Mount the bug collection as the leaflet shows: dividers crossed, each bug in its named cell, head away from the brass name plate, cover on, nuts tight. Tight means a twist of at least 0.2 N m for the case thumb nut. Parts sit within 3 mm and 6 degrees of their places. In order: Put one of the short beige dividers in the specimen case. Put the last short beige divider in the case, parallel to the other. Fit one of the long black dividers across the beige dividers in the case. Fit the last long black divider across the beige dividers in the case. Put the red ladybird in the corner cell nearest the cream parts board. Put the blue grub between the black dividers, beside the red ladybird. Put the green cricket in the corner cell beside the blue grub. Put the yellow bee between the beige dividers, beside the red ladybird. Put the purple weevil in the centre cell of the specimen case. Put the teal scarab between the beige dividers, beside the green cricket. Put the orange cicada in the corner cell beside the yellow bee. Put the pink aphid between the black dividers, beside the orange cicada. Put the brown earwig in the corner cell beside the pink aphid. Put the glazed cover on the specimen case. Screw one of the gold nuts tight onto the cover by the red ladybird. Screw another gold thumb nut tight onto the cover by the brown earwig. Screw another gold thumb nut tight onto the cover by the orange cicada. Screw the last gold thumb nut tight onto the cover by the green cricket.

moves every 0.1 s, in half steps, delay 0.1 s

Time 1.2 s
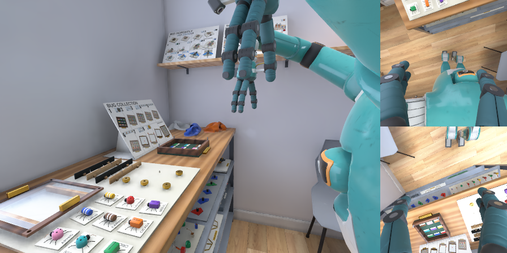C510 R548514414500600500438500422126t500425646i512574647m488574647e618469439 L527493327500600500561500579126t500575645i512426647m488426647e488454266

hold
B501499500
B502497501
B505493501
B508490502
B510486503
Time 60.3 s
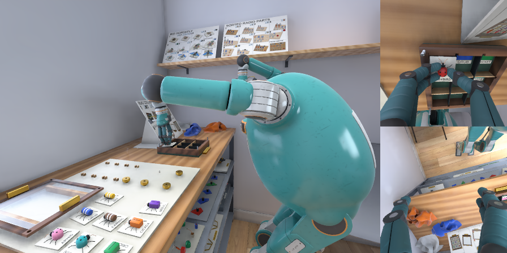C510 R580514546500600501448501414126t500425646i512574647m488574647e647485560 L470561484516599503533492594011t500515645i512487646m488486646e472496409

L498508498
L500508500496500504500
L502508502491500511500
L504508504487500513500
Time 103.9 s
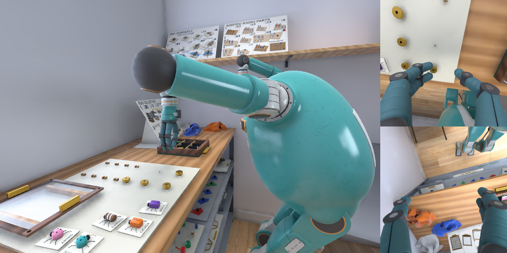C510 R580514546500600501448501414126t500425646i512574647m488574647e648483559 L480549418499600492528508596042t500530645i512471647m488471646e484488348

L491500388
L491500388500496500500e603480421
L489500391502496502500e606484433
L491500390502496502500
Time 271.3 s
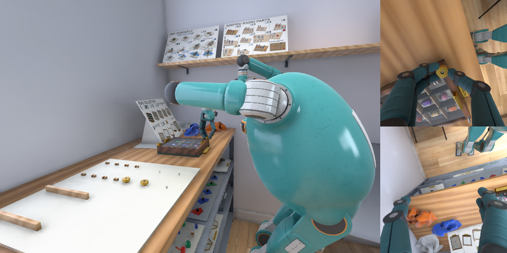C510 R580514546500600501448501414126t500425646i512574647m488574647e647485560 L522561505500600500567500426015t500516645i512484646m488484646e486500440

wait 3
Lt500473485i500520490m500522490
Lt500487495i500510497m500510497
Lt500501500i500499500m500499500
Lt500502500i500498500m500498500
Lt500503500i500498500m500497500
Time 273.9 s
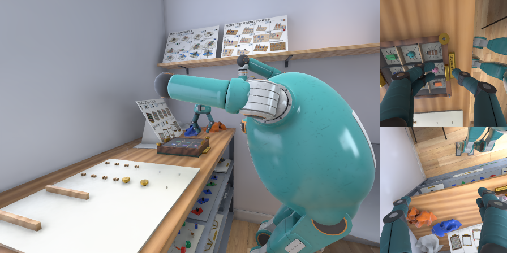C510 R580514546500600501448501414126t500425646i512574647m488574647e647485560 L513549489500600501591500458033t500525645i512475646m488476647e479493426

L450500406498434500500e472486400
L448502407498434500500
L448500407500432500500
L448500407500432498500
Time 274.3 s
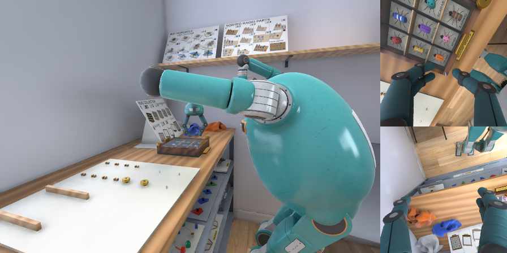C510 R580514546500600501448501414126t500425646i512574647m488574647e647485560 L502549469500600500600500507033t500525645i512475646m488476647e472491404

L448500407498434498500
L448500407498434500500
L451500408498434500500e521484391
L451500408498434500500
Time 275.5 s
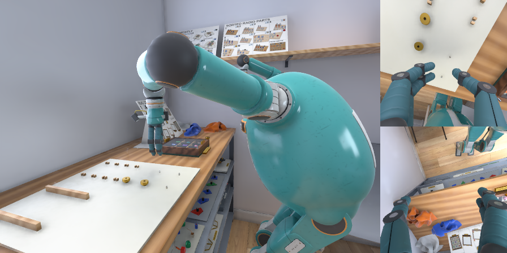C510 R580514546500600501448501414126t500425646i512574647m488574647e648484560 L469549407500600501496499600033t500525645i512475646m488476647e493486338

L460526426500442500500
L470540445500450500500
L481544468498464500500
L491538487498478500500
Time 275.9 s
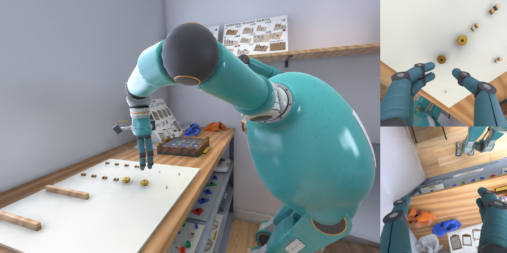C510 R580514546500600501448501415126t500425646i512574647m488574647e648484560 L461556393500600500457500590033t500525645i512475646m488476647e501485331

L498522496500488502500
L500508500
L500502500500500500500
hold
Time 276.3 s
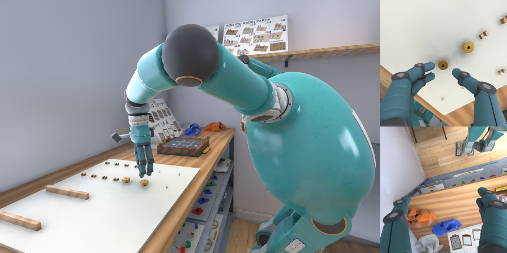C510 R580514546500600501448501414126t500425646i512574647m488574647e648484560 L461560392500600500450500586033t500525645i512475646m488476647e501486330

hold
L500514502
L500532502
L500542500
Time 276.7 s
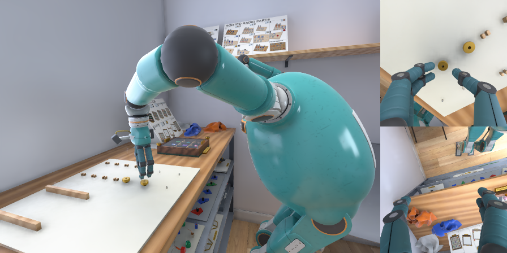C510 R580514546500600501448501414126t500425646i512574647m488574647e647484560 L461561392500600500450500587033t500525645i512475646m488476647e500486331

L500540500
L500528500
hold
hold
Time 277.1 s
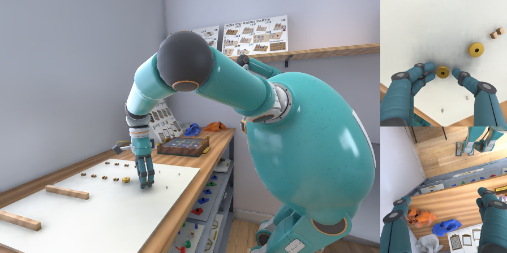C510 R580514546500600501448501414126t500425646i512574647m488574647e648484560 L461569392500600500450500587033t500525645i512475646m488476647e499488332

L500498502500498500500t500499500i500501500m500502500
Lt500495500i500505500m500505500
L500500500
L500500500500502500500t500495500i500505500m500505500
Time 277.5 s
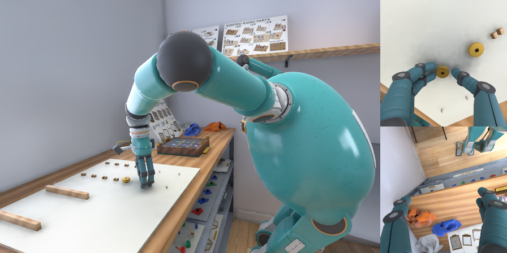C510 R580514546500600501448501414126t500425646i512574647m488574647e648484560 L461569392500600500449500586028t500523645i512478646m488478647e499488332

Lt500495500i500505500m500505500
Lt500495500i500505500m500505500
L500496500t500501500i500505500m500501500
L500492500t500499500i500501500m500501500
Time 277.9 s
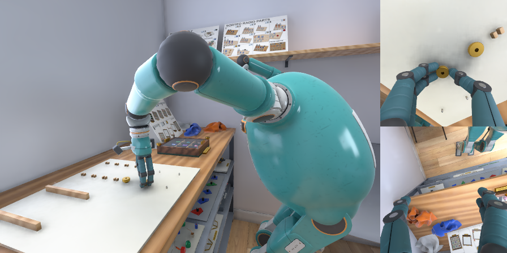C510 R580514546500600501448501414126t500425646i512574647m488574647e648484560 L461569392500600500450500587019t500518646i512483647m488482647e499488332

L500482500t500493497i500503498m500505498
L500474500t500487495i500507497m500509497
L500472498
L500476498m500509497
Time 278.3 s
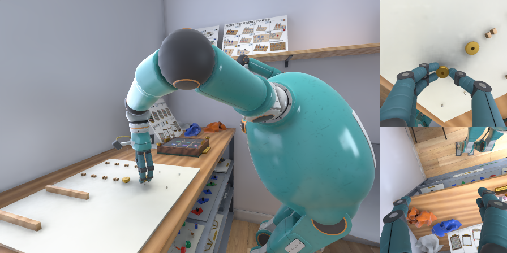C510 R580514546500600501448501414126t500425646i512574647m488574647e648484560 L461565392500600500450500587017t500517645i512483646m488483647e499487331

L500484500t500491497
hold
hold
hold
L502484502500494500500
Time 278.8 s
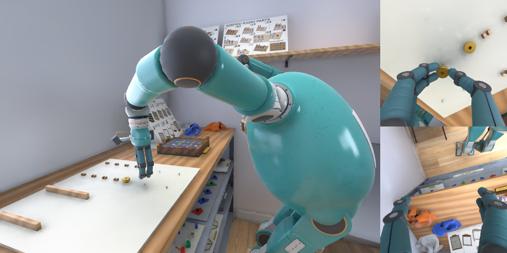C510 R580514546500600501448501414126t500425646i512574647m488574647e648484560 L461562392500600500450500587017t500517645i512483646m488483647e500486331

L505464506500488500500
L512450519500476500500
L522448536500464498500
L534458559500456498500
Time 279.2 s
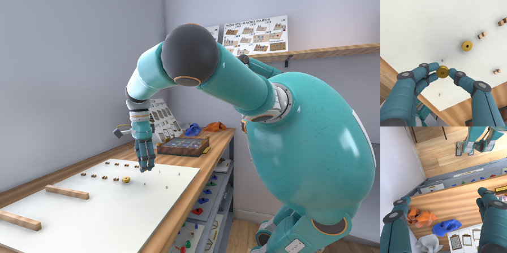C510 R580514546500600501448501414126t500425646i512574647m488574647e648484560 L462555394500600500442500581017t500517645i512484646m488483647e501485331

L546472576500452498500
L553486585500448498500t500489496i500509497m500510496e454500547
L555496591500444498500t500487496i500510497m500511496
L556498593500444500500t500486494i500511496m500512495
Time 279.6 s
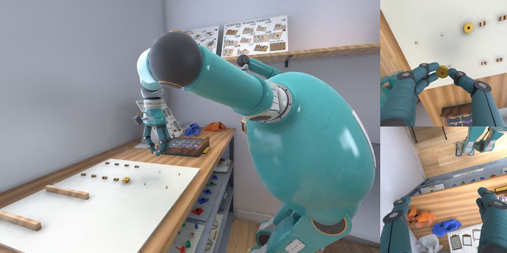C510 R580514546500600501448501414126t500425646i512574647m488574647e647484560 L471549409501600500417500556017t500517645i512484646m488483647e493486338

L555502591500444498500
L555500591502444498500t500486494m500512496
L555500591502442498500
L555500591502442500500e461494594
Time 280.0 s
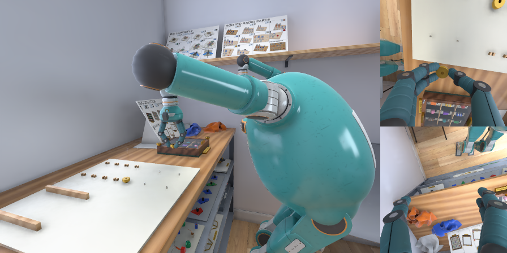C510 R580514546500600501448501415126t500425646i512574647m488574647e647485560 L481549427500600500403500522016t500517645i512484646m488483646e481487355

L555500591502444500500e468490604
L555500591502444498500e475492607
L553504589502444498500
L548516578500450498500
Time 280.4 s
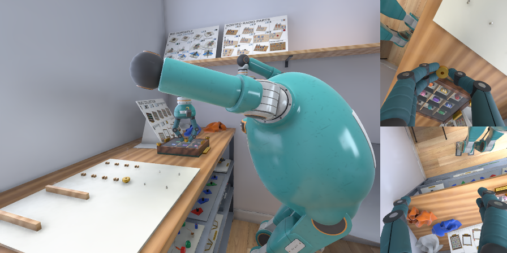C510 R580514546500600501448501415126t500425646i512574647m488574647e647484560 L495548449500600501403500475016t500517645i512484646m488483646e474485377

L541522564500458500500
L524528540502470500500
L512528519502482500500
L503516506
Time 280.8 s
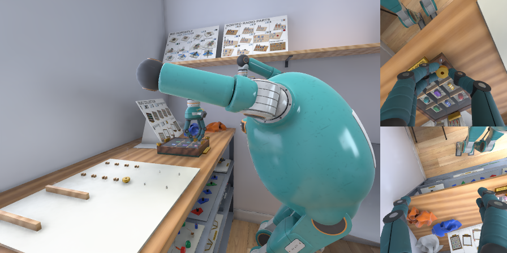C510 R580514546500600501448501415126t500425646i512574647m488574647e647484560 L504553463500600501416500446016t500517645i512484646m488483646e472487395

hold
L500500500
hold
hold
L502502496
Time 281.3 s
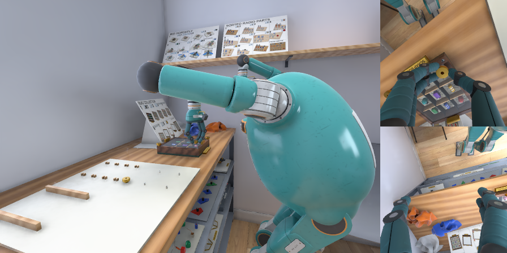C510 R580514546500600501448501414126t500425646i512574647m488574647e647485560 L504555464500600502417501444016t500517645i512484646m488483646e472488396

L505504491
L505504491500498500500
L505504491
L505504491
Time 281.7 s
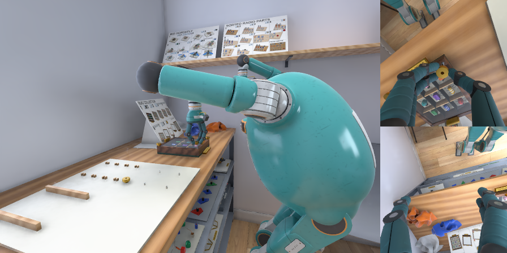C510 R580514546500600501448501414126t500425646i512574647m488574647e647485560 L505556463500600502418501443016t500517645i512484646m488483646e472488396

L505504493500500498500
L504506496
L502506498
L500508500
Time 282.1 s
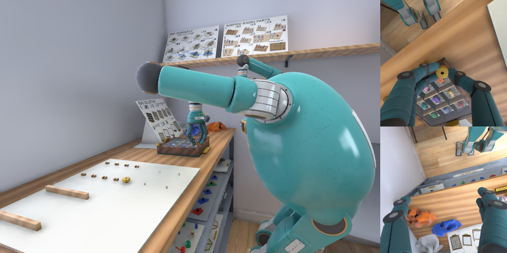C510 R580514546500600501448501415126t500425646i512574647m488574647e647485560 L506557462501600502418501443016t500517645i512484646m488483646e472489395

L500508500
L500510500
L500510500
hold
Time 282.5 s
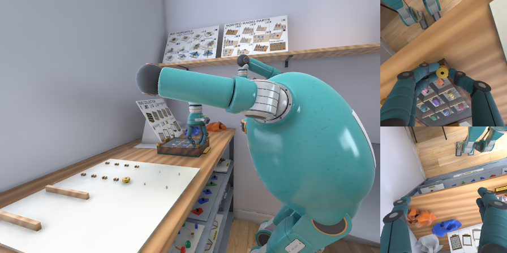C510 R580514546500600501448501415126t500425646i512574647m488574647e647485560 L506559461501600502418502443016t500517645i512484646m488483646e471490395

L500502500
L500502500
L500504500
hold
L500500500
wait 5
L498500500500512500500
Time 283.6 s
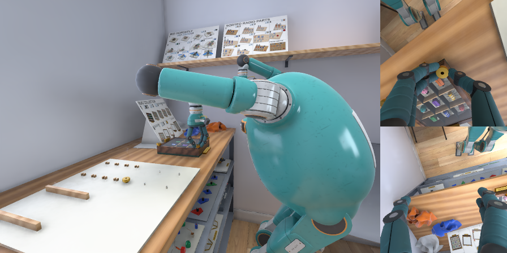C510 R580514546500600501448501414126t500425646i512574647m488574647e647485560 L506560461501600502418502443016t500517645i512484646m488483647e471490395

L498500500500530500500
L498500500500560502500
L498500502500588502500
L498500502500602500500
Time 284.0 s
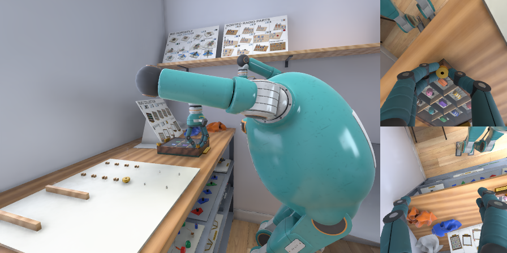C510 R580514546500600501448501414126t500425646i512574647m488574647e647485560 L506560462501600502407501464016t500516645i512484646m488483647e471491395

L500500502500606500500e498506500
L500502502500606500500
L500502502500606500500
L502500500500606500500e498506504
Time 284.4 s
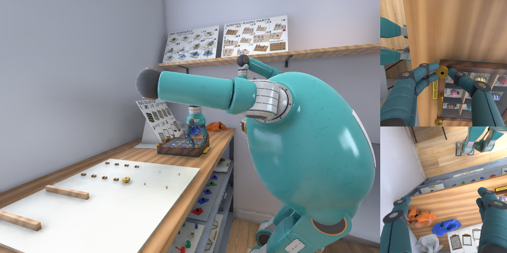C510 R580514546500600501448501415126t500425646i512574647m488574647e648484560 L506560462502600500409502540016t500517645i512484646m488483647e471493396

L502500500500606500500
L502502500500606500500
L502500500502606500500e500506504
L502500498502606500500
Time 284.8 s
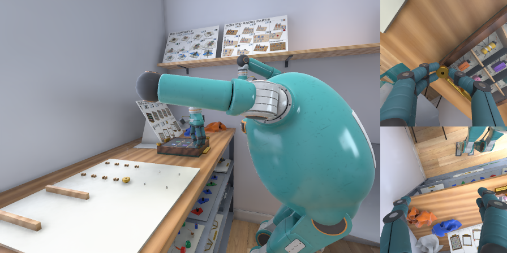C510 R580514546500600501448501414126t500425646i512574647m488574647e647485560 L506560462502600499465502594016t500517645i512484646m488483646e470495397

L502502498500606502500
L502502498500606502500
L502500498500606500500e500502504
L502500498500606500500
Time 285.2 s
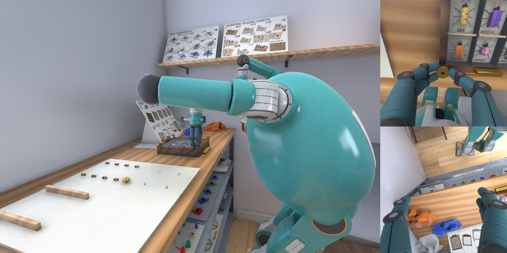C510 R580514546500600501448501415126t500425646i512574647m488574647e648484560 L506560462501600498542501591016t500517645i512484646m488484646e470497398

L502502496500606500500
L502502496500606500500
L500502496500606500500e500502498
L500502496500606502500
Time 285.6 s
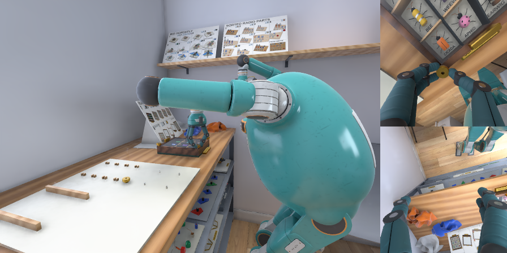C510 R580514546500600501448501414126t500425646i512574647m488574647e647484560 L507560462499600498594501533016t500517645i512484646m488484646e470498398

L500500496500606502500
L500502496500606500500
L498502496500606500500e499504492
L498502496500606500500
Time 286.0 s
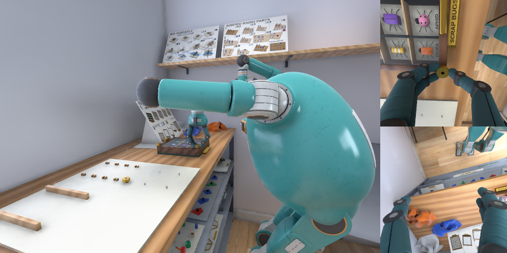C510 R580514546500600501448501414126t500425646i512574647m488574647e648484560 L507560462498600499590502456016t500517645i512484646m488484646e470499398

L498502496500606500500
L498502496500606500500
L496502496500606500500e499502492
L496502498500606502500
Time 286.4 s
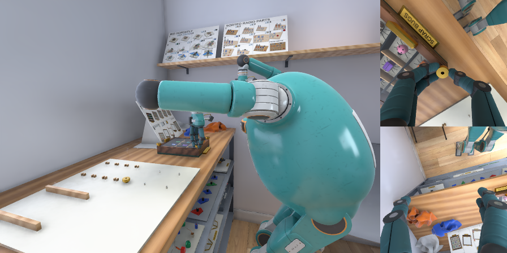C510 R580514546500600501448501414126t500425646i512574647m488574647e648484560 L507560462498600501531502405016t500517645i512484646m488484646e470501396

L496500498500598502500
L498500498500560500500
L498502498500522500500
hold
